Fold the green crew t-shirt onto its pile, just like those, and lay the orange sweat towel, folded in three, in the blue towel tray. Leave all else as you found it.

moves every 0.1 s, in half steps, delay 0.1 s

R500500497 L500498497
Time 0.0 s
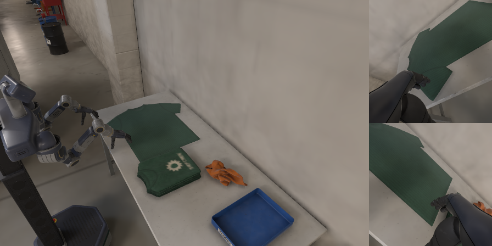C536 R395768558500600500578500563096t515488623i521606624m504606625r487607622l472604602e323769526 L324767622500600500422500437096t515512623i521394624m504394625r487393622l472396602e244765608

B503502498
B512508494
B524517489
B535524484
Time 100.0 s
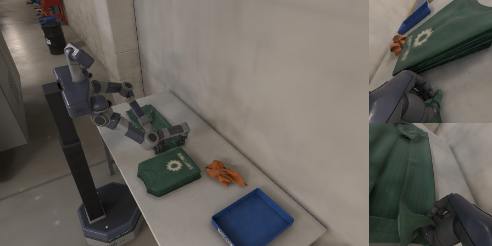C536 R493803606500600501490499599015t515534622i521563624m504566624r488566621l472567610e448734525 L449803580502600499422502563018t516468623i521436624m504433625r487433622l472431609e390721659

R498502503t500500501i500501500m500501500r500496500l500496500 L492504504t500497499i500499500m500500501r500505500l500505500
R498504503t501508498i500497499m500498499r500495500l500495500 Lt501489498i500502499m500502499
R499504504t502517495i500493498m500496499 L495506503t502482495i499507498m500504499
R499502504t503524491i500489497m500494498 L493506505t502477492i499511497m500506498
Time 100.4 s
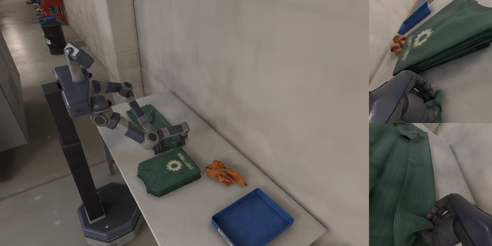C536 R493803606500600501490499599015t516534623i521563624m504565624r488562621l472564609e448734526 L449803581502600499422502563015t516465623i521436624m504434625r487437622l472435609e390721659

R498502503t503525489i499487496m500493498r500499500 Lt503476489i499513496m500507498
R498502503i499488496m500494498r500498500l500499500 L492504504t502480490i500512496m500507498r500502500l501502500
R496500505t502519490i499487495m501494498l500498500 L492504504i500513495
Rt503520490i500486496m501494499r500497500l500497500 L492504504t503480489i500514495m500506498r500503500l500503500
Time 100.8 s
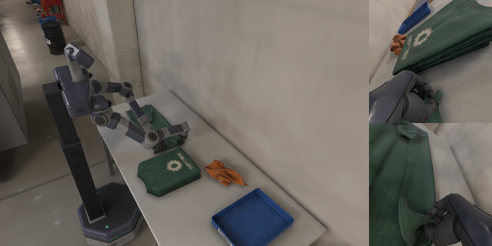C536 R493803608500600501490499599001t516544620i520560623m504561623r488560621l472563609e448734527 L448803581502600499422502563000t517454620i521439624m504440623r487439622l473437609e389721660

R498502503i500486495 Li499515495
R496500505t503521489i500485495m500494498r500498500l500498500 L492504504t502479489r500502500l500502500
R496502505t503523489i499485495m500493498r500498500l500498500 Lm501506498r500502500
R496502505 L493504505t503479489i500516494l500501500
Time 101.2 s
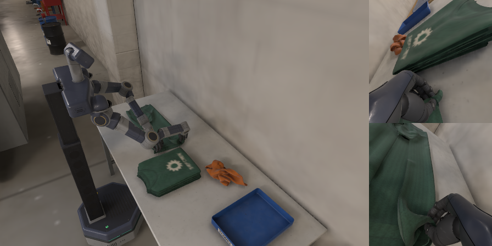C536 R493803608500600501490499599000t516544621i521559624m504559624r488558621l472560609e448734527 L448803582502600499422502563000t516454620i520439624m504440623r487441622l472440609e389721661

Rt503523488i499484494r500498500l500498500 Lt503479489i500517494l500501500
Rt503524487i499483493m500492497r500498500l500498500 Lm500506498r500501500l500501500
hold
Li500518494m500507498r500501500l500501500
Rt503525487r500499500l500499500 Lt503478488
Ri500482493 Lr500502500l500501500
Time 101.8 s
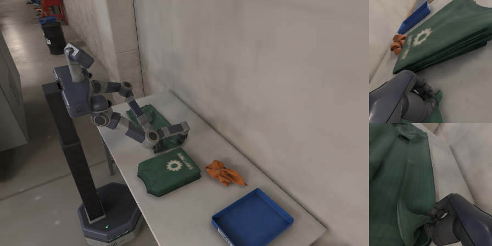C536 R493803609500600501490499599000t516544621i520559625m504558624r488555621l472557609e448734527 L447803582502600499422502563000t516454621i520439625m504441624r487443622l472441609e389721661

R499502502 Lt503477488i500518493m500507497l500501500
R496496505i499482493m501492497e506492505 L493498505e502490504
R495488509r500499500 L488490509t503476487l500501500e500488510
R493476515l500499500 L484480510500500500500i500519493m501507497e495486516
R491468521 L481470511r500501500
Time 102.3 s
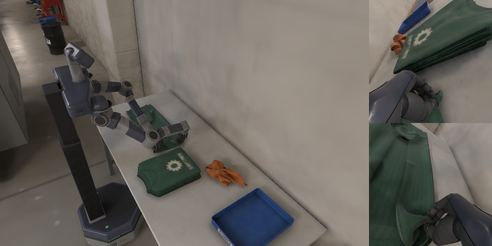C536 R493800611500600501490499599000t516544622i521559625m504558624r488554621l472556609e450732528 L446800583501600499422502563000t517454621i521439625m504442624r487444622l472443609e388719663

R490464523498500499500 L479466514
R487464526 L479464517m500508497
R489464527 L480466522l500501500
R489466530 L480468522
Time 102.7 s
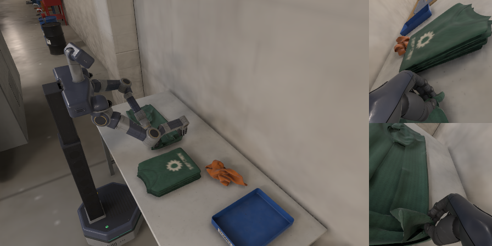C536 R491793616500600500490500599000t516544622i521559625m505558624r488553621l472555609e452729529 L442793587502600499422502563000t517454621i522439625m504442624r487445622l472443609e385716669

R487468530m500492497 L480468522t502476487r500501500
R487466530i499481493 L477468523498500499500
R487466530t503526486 L476468524i498520492
R485470532m500492496e510480520 L476470524t502476487m501508497e482470526
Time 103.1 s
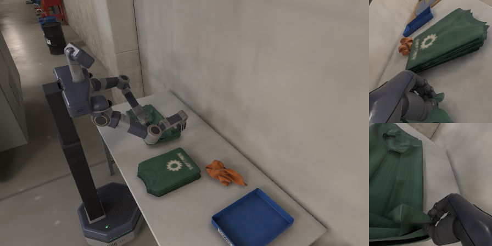C536 R489787622500600500490500599000t516544622i521558625m504558625r488553621l472555609e453726532 L438787592502600498422503563000t517453621i522439626m503442624r487446622l472444609e380712675

R485470532t503527486i499481492m500491496r500499500l501499500 L476472527
R485472532 L476474527
R484474530 L477476526t503475486i499521492r500501500l500501500
R485478526 L480478522m501508496
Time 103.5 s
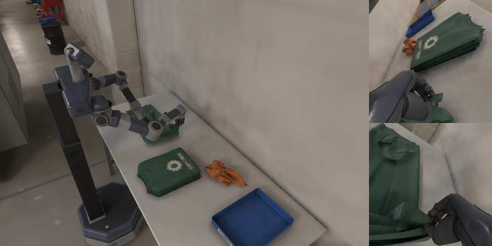C536 R486780630500600500490500599000t516544622i520558625m503557624r488553621l473555609e455722536 L433780599502600498422503563000t517453621i521439626m504442625r487446622l472444609e375706681

R487482523t503528485 L481482518
R492486517i499480492 L486488515
R494492508 L492494507
Rr500499500l500499500
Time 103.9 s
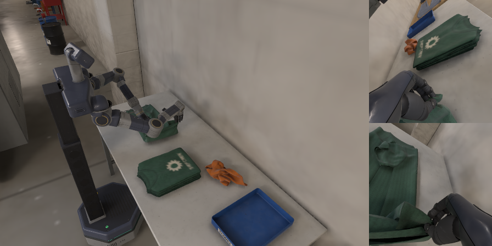C536 R484777634500600500490500599000t515544622i518559626m503557624r488553621l473554609e455721539 L431778602502600498422503563000t516453621i520439626m504443625r487447622l472445609e371703684

hold
hold
R498498499
L496498499498500499500
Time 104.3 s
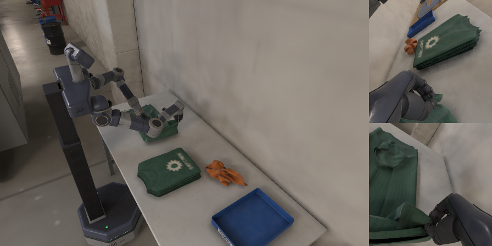C536 R484777634500600500490500599000t515544622i517559626m503556624r488552621l473554609e455721539 L431778602502600498422503563000t516453621i520439626m504443625r487447622l472445609e371703684

hold
hold
L498500499
hold
hold
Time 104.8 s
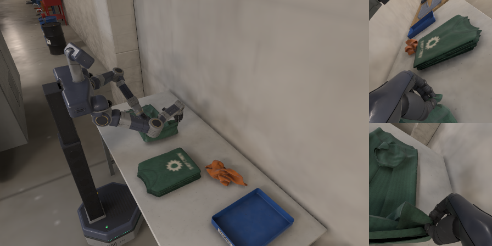C536 R484777634500600500490500599000t515544622i517559626m503556624r488552621l473554609e455721539 L431778602503600498422504563000t516453621i520439626m504443625r487447622l472445609e371703684

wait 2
R493490505 L493492505
R489482514 L489482514
R483472525 L484472523e478464518
R481466531 L479466530500500497500e471454521
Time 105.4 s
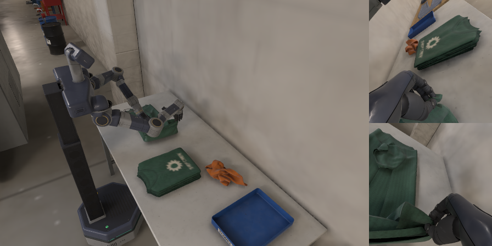C536 R483775636500600500490500599000t515544622i517559626m503556624r488552621l473553609e455719541 L429775604503600498422504563000t516453621i520439626m504443625r487447622l472445609e368700686

R477462536498500499500 L476464534e462456523
R476460537 L474462536498500499500e457454522
R475458539 L475460539
R475460539500500500500 L475462539
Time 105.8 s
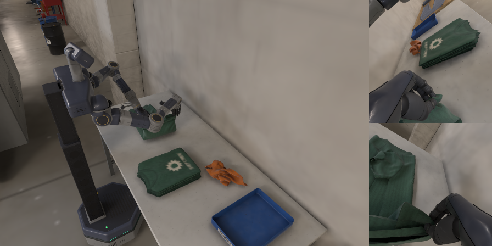C536 R478767644501600499490501599000t515544622i517559626m503556624r488552621l473553609e456714547 L425767612504600497422506563000t516453621i520439626m504443625r487447622l472445609e358689691

R476462540 L475464539498500499500
R476462540 L475464539
R475462539497500500500e494472543 L475464539
R474464540e493466545 L475464539498500499500
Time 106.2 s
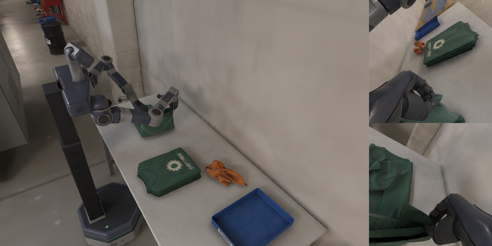C536 R472758654500600498490502599000t515544622i517558626m503556624r488552621l473553609e455709556 L419758622505600496422507563000t516453621i520439626m504443625r487447622l472445609e346680693

R474464540e490470543 L474464540
R474464540498500499500e483478548 L474466540498502499500
R474464540e480478548 L474468540
R474466540498500499500e477476548 L474468540498500499500
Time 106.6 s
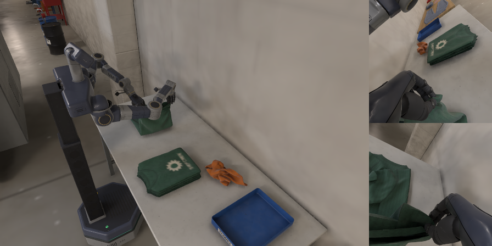C536 R467750664500600496490504599000t515544622i517558626m503556624r488552621l473553609e452703565 L413750632507600495423509563000t517453621i520439626m504443625r487447622l472445609e330680695

R476470537e477476546 L476470537
R477474533498500499500 L477474533498500499500
R482478524 L482480526
R486482517500500500500 L488484519
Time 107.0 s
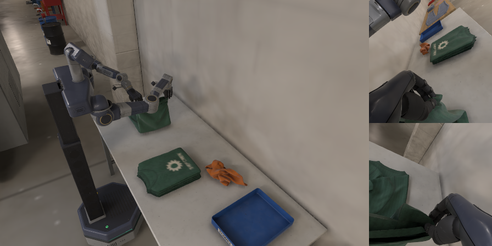C536 R462745672501600495490505599000t515544622i517558626m503556624r488552621l473553609e447698574 L409745640508599493423511563000t516453621i520439626m504443625r487447622l472445609e317683693

R494492508 L494490508
hold
hold
R498498496500500500500
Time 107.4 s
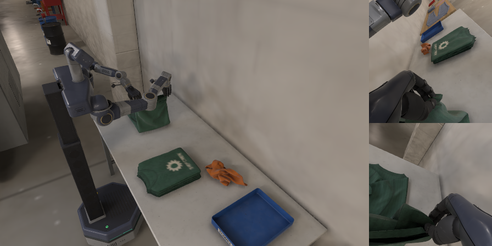C536 R461744673501600495490505599000t515544622i517558626m503556624r488552621l473553609e446697575 L408744641508599493423510563000t517453621i520439626m504443625r487447622l472445609e315683693

hold
hold
hold
R501498496 L501500496
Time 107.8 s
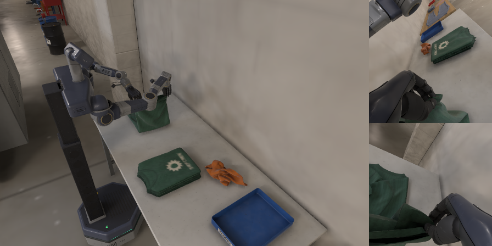C536 R461744673501600495490505599000t515544622i517558626m503556624r488552621l473553609e446697575 L408744641508599493423510563000t517453621i520439626m504443625r487447622l472445609e315683693

R502498494 L502500494
hold
hold
hold
hold
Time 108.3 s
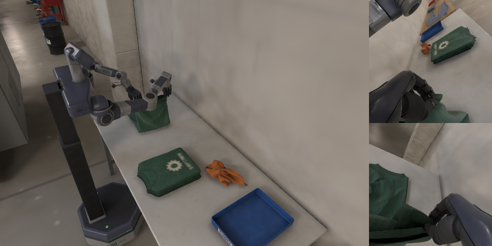C536 R462744673501600495490505599000t515544622i517558626m503556624r488552621l473553609e446697575 L408744641508599493423510563000t517453621i520439626m504443625r487447622l472445609e316683693

L500498497
Le502492501
hold
hold
hold
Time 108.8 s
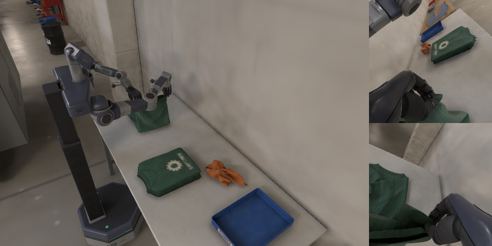C536 R462744673501600495490505599000t515544622i517558626m503556624r488552621l473553609e446697575 L408744641508599493423510563000t517453621i520439626m504443625r487447622l472445609e316682693

hold
R499498492 L499498494
R505498481500502500500 L504498485500502500500 B501502503
R513498467500504500500 L508500473500504500500 B503506508
R518498458500504500500 L510500467500504500500 B505509512
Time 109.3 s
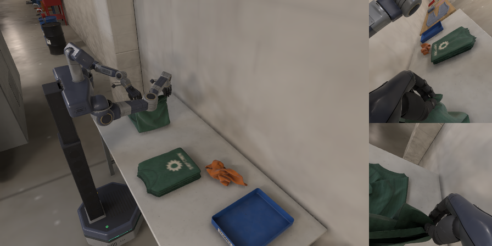C536 R462743672501600495490505599000t515544622i517558626m503556624r488552621l473553609e448698574 L409744640508599493423510563000t517453621i520439626m504443625r487447622l472445609e317682695

R519500454500506500500 L513500464500506500500 B506510514
R518500451500506500500 L514498463500506500500 B506511515
R519498449500506500500e523500454 L512498461501506498500e542488502 B506510515
R516498457 L510498465e537486501 B505509513
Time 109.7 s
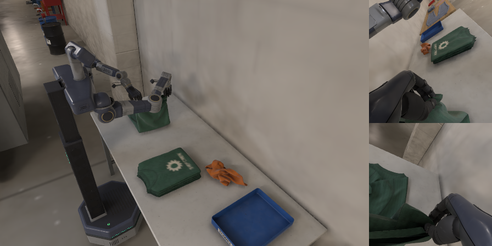C536 R462744673501600495490505599000t515544622i517558626m503556624r488552621l473553609e455699573 L408744641508599493423510563000t517453621i520439626m504443625r487447622l472445609e320679700

R510496467500502500500 L508498473500504500500e526490503 B503506509
R505498481 L502498484e514500501 B502503504
L501498493
hold
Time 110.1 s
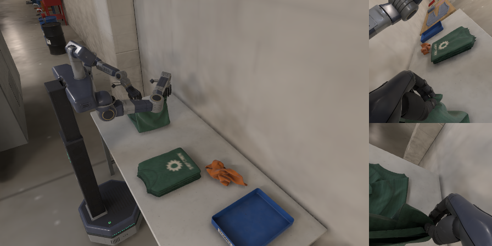C536 R462744673501600495489505599000t515544622i517558626m503556624r488552621l473553609e456700573 L408744641508599493423510563000t517453621i520439626m504443625r487447622l472445609e321678702

hold
hold
hold
hold
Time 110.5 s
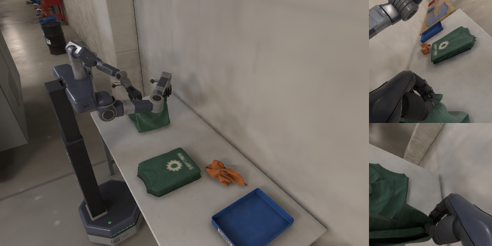C536 R462744673501600495489505599000t515544622i517558626m503556624r488552621l473553609e456700573 L409744641508599493423510563000t517453621i520439626m504443625r487447622l472445609e321678702

hold
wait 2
R499498494
R501498493 L499498494 B500501501
R501500493 L501498493
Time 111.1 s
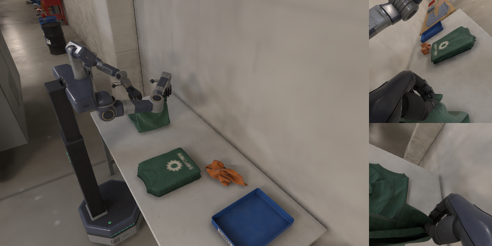C536 R462744672501600495489505599000t515544622i517558626m503556624r488552621l473553609e456700573 L409744641508599493423510563000t517453621i520439626m504443625r487447622l472445609e321678702

B501501501
R500498497
R500498497 L500500497
hold
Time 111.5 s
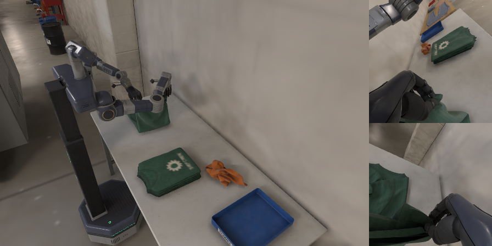C536 R462744673501600495489505599000t515544622i517558626m503556624r488552621l473553609e456700573 L409744641508599493423510563000t517453621i520439626m504443625r487447622l472445609e322678702

hold
hold
hold
hold
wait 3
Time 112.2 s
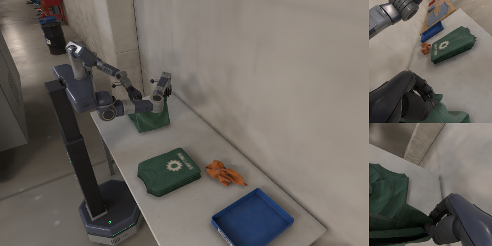C536 R462744673501600495489505599000t515544622i517558626m503556624r488552621l473553609e456700573 L409744641508599493423510563000t517453621i520439626m504443625r487447622l472445609e322678702

Le500516503
Le498546506
Le494566508
Le496574505
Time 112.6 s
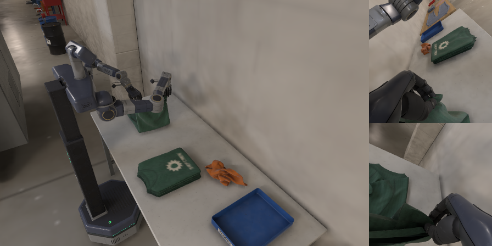C536 R462744673501600495489505599000t515544622i517558626m503556624r488552621l473553609e456700573 L409744641508599493423510563000t517453621i520439626m504443625r487447622l472445609e321686703

Le500576500
Le500578497
Le503578492
Le506578489
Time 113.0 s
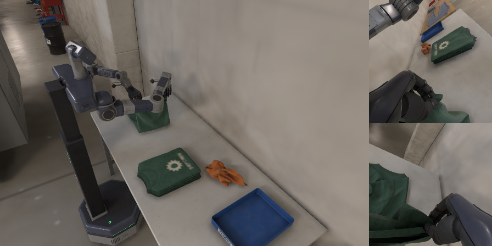C536 R462744673501600495489505599000t515544622i517558626m503556624r488552621l473553609e456700573 L409744641508599493423511563000t516453621i520439626m504443625r487447622l472445609e320703702

Le509558489
hold
hold
hold
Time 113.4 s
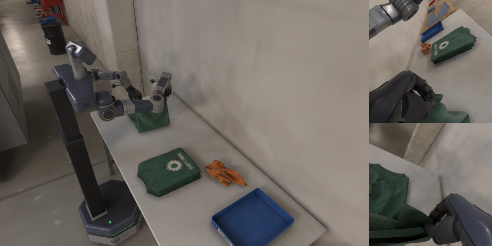C536 R462744673501600495489505599000t515544622i517558626m503556624r488552621l473553609e457700573 L409744641508599493423510563000t516453621i520439626m504443625r487447622l472445609e321710701

hold
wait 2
R501498493 L501498493 B500501501
R504498485500502500500 L503498490500502500500 B501502503
R506498479 L504500485 B502504505
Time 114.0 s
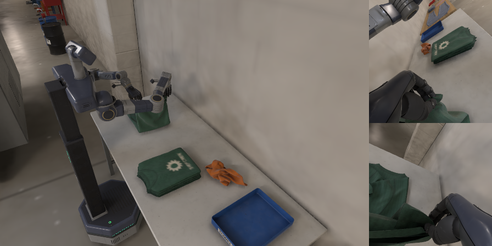C536 R462744672501600495489505599000t515544622i517558626m503556624r488552621l473553609e457700573 L409744640508599493423510563000t516453621i520439626m504443625r487447622l472445609e321710701

R510500475500502500500 L506500479500502500500 B503505507
R513500470500504500500 L508500476500504500500 B504506509
R514498465500504500500 L509498472500504500500 B504507510
R518498458500504500500 L512498466500504500500 B505509512
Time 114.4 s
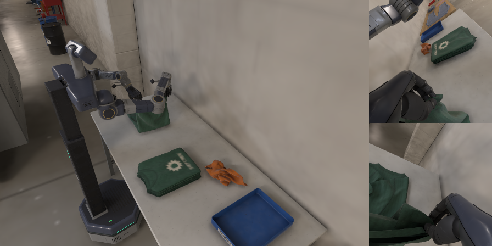C536 R462744672501600495489505599000t515544622i517558626m503556624r488552621l473553609e459701573 L409744640508599493423510563000t516453621i520439626m504443625r487447622l472445609e323710704

R518498451500506500500e513504457 L512498461500506500500 B505510513
R519498449500506500500e514498453 L514500460501506498500 B506511515
R522498446500506500500 L516500457501506498500 B506512516
R524498440500506500500 L516498454500508500500e552492498 B507513517
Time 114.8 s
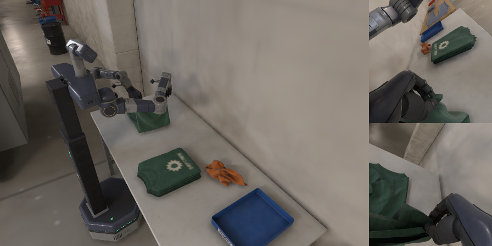C536 R462744672501600495489505599000t515544622i517558626m503556624r488552621l473553609e462702572 L409744640508600494423510563000t516453621i520439626m504443625r487447622l472445609e327709709

R527500437500508500500 L517498452500508500500e552492498 B507513518
R528500435500508500500 L518500451500508500500e555496495 B507513519
R526500434499508502500 L519498446500508500500e559496493 B507514519
R526498431499508502500 L518498445498506499500e556496490 B508514520
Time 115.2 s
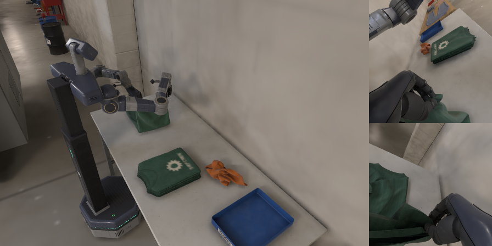C536 R462744672500600495490505599000t515544622i517558626m503556624r488552621l473553609e463703572 L409744640507600494423510563000t517453621i520439626m504443625r487447622l472445609e331707714

R527498433498508499500 L518498448498506499500 B508514520
R526498434498506499500 L519498449500508500500 B508515520
R526498434500506500500 L518498448501508498500 B508515519
R525498436500508500500e497504442 L517500450500508500500 B507514519
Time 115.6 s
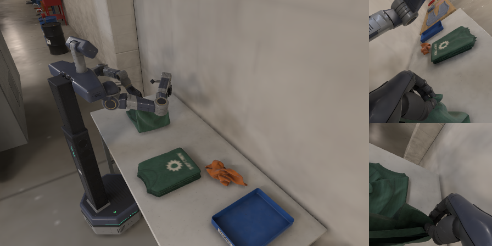C536 R462744672501600495489505599000t515544622i517558626m503556624r488552621l473553609e463705572 L409744640508600494423510563000t516453621i520439626m504443625r487447622l472445609e334707718

R524498437500508500500e496500444 L517500450500508500500 B507513519
R525498439499506502500 L515498451498508499500 B507513518
R524500443499506502500 L515498455498506499500 B507512516
R519500449498506499500 L515500461500506500500 B506511515
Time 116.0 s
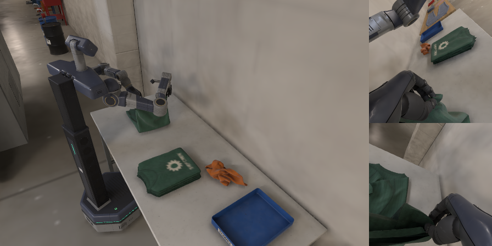C536 R462744672501600495489505599000t515544622i517558626m503556624r488552621l473553609e461707573 L409744640507599493423510563000t516453621i520439626m504443625r487447622l472445609e337707720

R517498452498506499500 L513498464501506498500e538490484 B505510514
R516498457500506500500 L510498465501504498500 B505509513
R514498463500504500500 L507498468500504500500 B505508512
R512498469500504500500 L507500475500504500500 B504507510
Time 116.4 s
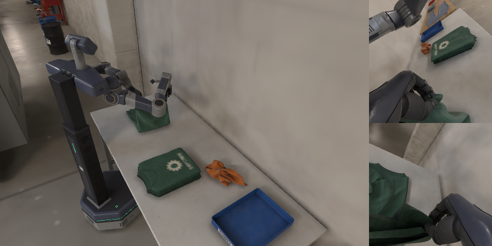C536 R462744672501600495489505599000t515544622i517558626m503556624r488552621l473553609e459708574 L409744640508600494423510563000t516453621i520439626m504443625r487447622l472445609e338705721

R510498475 L506500482 B503506508
R506498479500502500500e497496485 L502498484498502499500 B502505506
R503498487 L500498487 B501503504
R501498493
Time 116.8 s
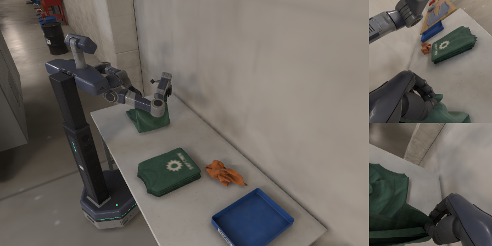C536 R462744672501600495489505599000t515544622i517558626m503556624r488552621l473553609e457708574 L409744640508599493423511562000t516453621i520439626m504443625r487447622l472445609e338705722

hold
hold
hold
hold
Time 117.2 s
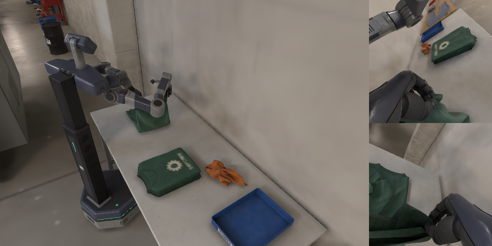C536 R462744672501600495489505599000t515544622i517558626m503556624r488552621l473553609e457708574 L409744640508599493423510562000t516453621i520439626m504443625r487447622l472445609e338705722

hold
hold
hold
hold
R491504508 L491504508
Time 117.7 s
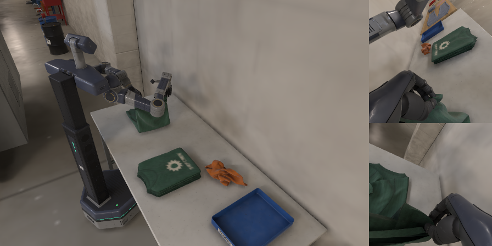C536 R462744672501600495489505599000t515544622i517558626m503556624r488552621l473553609e457708574 L409744640508599493423510562000t516453621i520439626m504443625r487447622l472445609e338705722

R485510519500502500500 L485512519498500499500
R481518528 L481518528498500496500
R477522536498504499500 L476522534497498495500
R475526541498504499500 L471526541497498495500
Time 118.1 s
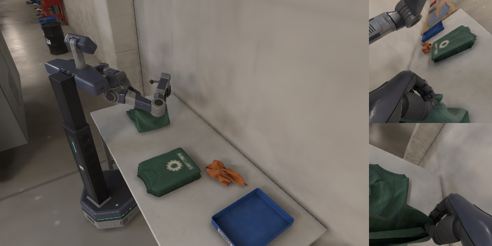C536 R459748678501600495491506599000t515544622i517558626m503556624r488552621l473553609e458709579 L406748646510599492422513562000t516453621i520439626m504443625r487447622l472445609e330710725

R472528542498504499500 L471528543497500495500
R472530542498504499500e505502542 L471530543498500496500e433522511
R472528542500504500500 L472530542497498498500e433520508
R474528543500504500500 L472532542495498496500e431520504
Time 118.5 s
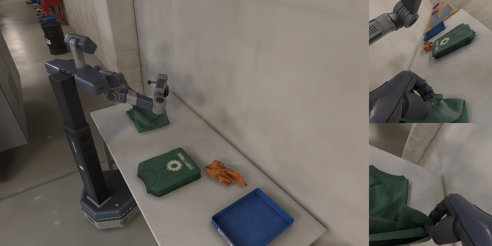C536 R453754687501600493493507600000t515544622i517558626m503556624r488552621l473553609e459710588 L400754655514598489422517561000t516453621i520439626m504443625r487447622l472445609e314715727

R474530543498504499500 L472532542497498495500
R472532542498504499500 L471532543498500496500
R472530542500504500500 L471532543498500496500
R472530542500504500500 L472532542497498495500
